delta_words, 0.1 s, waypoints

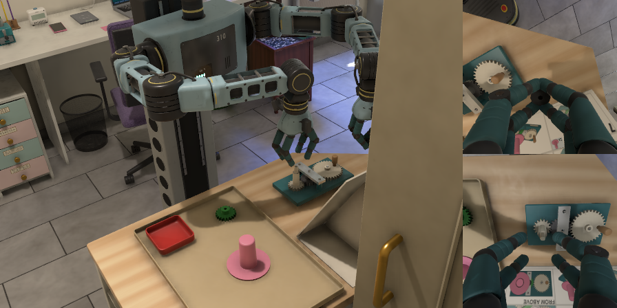R 111 739 1062, -1 100 0, 85 1 53, 34, tips 19 -25 131, 19 25 131, -19 25 131, -19 -25 131. L 311 760 1140, 0 100 0, 99 0 10, 0, tips 19 3 130, 19 -4 129, -19 -7 131, -19 6 131. Base. Camera 862, -4 56 83, 100 7 0

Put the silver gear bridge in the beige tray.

R right 40 down 19 away 26 ccw 1 tipright 1 open 1i500500500m500500500r500500500 L right 34 down 1 away 11 ccw 5t499497499i500505498m500508497r500492497 B500500500
